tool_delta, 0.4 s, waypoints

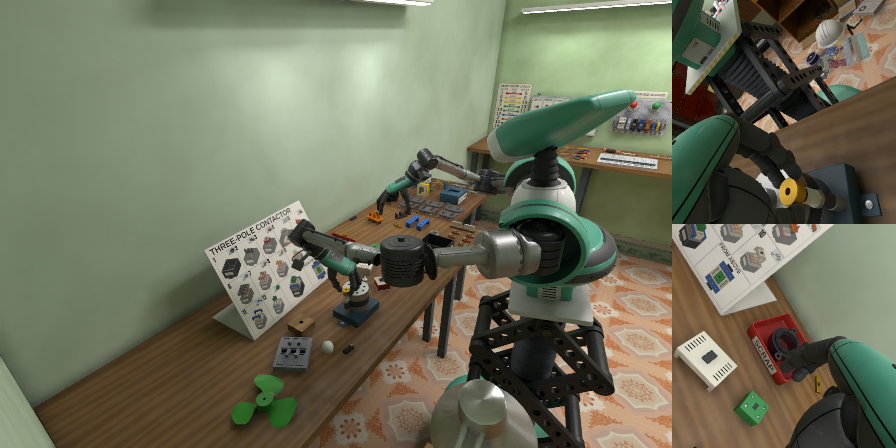R 198 570 1241, 0 100 0, -99 0 12, 88, tips 15 -5 125, 24 98 125, 7 98 126, -10 40 66, -21 39 59. L 5 658 888, 11 98 15, -96 7 28, 19, tips 13 -27 125, 25 -61 126, 6 -62 126, -10 -43 56, -22 -42 51. Base. Camera 1578, -2 44 90, 100 4 0

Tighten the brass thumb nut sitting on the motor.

R500500500500500500501t500499500m500500500r500500500l500500499 L501501501500500405508t501503500i499493500m500494499r500502503l500501503 B500500500
